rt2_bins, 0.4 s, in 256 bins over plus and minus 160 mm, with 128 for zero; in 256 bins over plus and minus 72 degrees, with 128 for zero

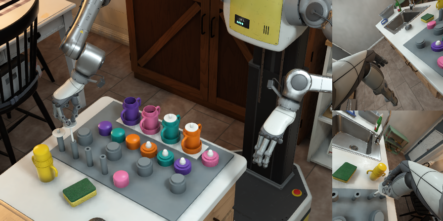R 826 -269 184, 0 0 -100, 91 -42 0, 1, tips 17 41 134, 26 58 135, 7 59 135, -11 44 66. L 552 333 183, 0 0 -100, -100 -1 0, 104, tips 9 10 133, 25 -112 135, 7 -113 135, -11 -113 131. Base. Camera 1700 908 1366, -59 -51 -63, -63 77 -3

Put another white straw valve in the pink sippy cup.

0 79 148 157 129 128 128 254 128 130 127 128 128 128 128 128 128 128 129 125 128 128 128 128 128 128 0 128 128 128 128 128 128 128 128 128 128 128 128 128 128 128
